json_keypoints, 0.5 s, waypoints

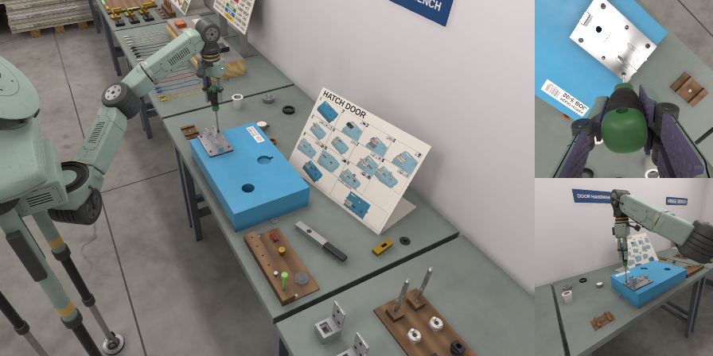R 767 289 262, 0 0 -100, -63 78 0, 31. Base. Camera 349 -979 1042, 33 67 -67, 89 -45 0
{"arm": {"points": [767.0, 289.1, 381.5, 783.0, 269.0, 261.6, 751.1, 308.4, 261.4]}, "base": [0.0, 0.0, 0.000]}

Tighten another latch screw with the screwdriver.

{"arm": {"points": [767.5, 289.4, 390.9, 777.6, 285.7, 271.0, 757.8, 293.0, 270.9]}, "base": [0.1, 0.0, 0.000]}
